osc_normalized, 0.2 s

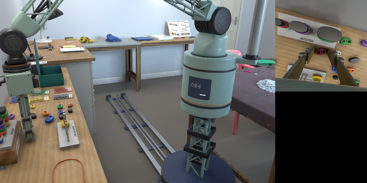R 899 -391 27, 0 0 -100, -48 -88 0, 65. Base. Camera 1313 403 485, -77 -53 -35, -57 82 0

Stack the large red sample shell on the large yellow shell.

[0.000, 0.000, 0.000, 0.000, 0.000, 0.000, 0.52, 0.000, 0.000, 0.000]
